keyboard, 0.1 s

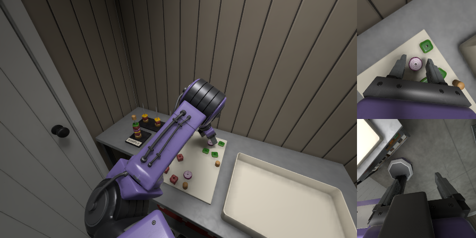R 497 263 -230, 0 100 0, 58 0 -82, 94. L 196 565 577, 44 88 16, 33 0 -95, 52. Base. Head 55 36. Camera 620, 0 59 81, 100 0 0

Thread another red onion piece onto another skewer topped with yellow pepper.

L> f4 x3
